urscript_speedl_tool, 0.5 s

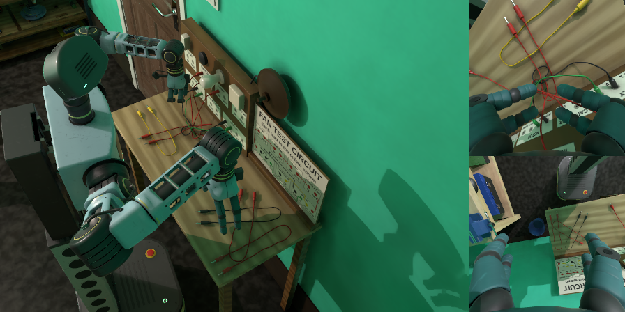R -15 945 619, 0 100 0, -37 0 93, 112, tips 19 -66 131, 19 66 131, -19 66 131, -19 -66 131. L -188 1228 1286, 4 100 -6, 13 6 99, 24, tips 19 20 109, 19 -20 109, -19 -20 109, -19 20 109. Base. Camera 1382, 1 77 63, 100 -2 0

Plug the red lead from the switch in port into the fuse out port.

speedl(in_tool([-0.001, 0.000, 0.000, 0.00, 0.00, 0.00]), a=5) # right
rq_move(0) # right
set_thumb([0.000, 0.000, 0.000]) # right
set_index([0.000, 0.000, 0.000]) # right
set_middle([0.000, 0.000, 0.000]) # right
set_ring([0.000, 0.000, 0.000]) # right
speedl(in_tool([-0.051, -0.175, 0.112, -0.02, 0.16, 1.52]), a=5) # left
rq_move(201) # left
set_thumb([0.000, 0.000, 0.000]) # left
set_index([0.000, 0.000, 0.000]) # left
set_middle([0.000, 0.000, 0.000]) # left
set_ring([0.000, 0.000, 0.000]) # left
set_base([0.000, 0.000, 0.000])
